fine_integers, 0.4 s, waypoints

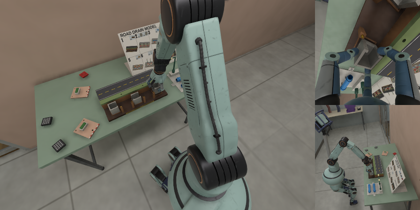R 438 -217 77, 17 -4 -98, 96 -22 18, 52, tips 0 -32 146, 30 18 146, -30 18 146. Base. Camera 27 162 704, 40 -37 -84, -68 -73 0
43764,-21731,7662,23471,18680,1667,5205,0,-3171,14585,3009,1783,14645,-3031,1828,14622,0,0,0

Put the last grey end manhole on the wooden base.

43569,-21537,6785,23392,18784,1677,3693,0,-2466,14380,1233,1120,14047,-1242,1298,14027,15,18,0
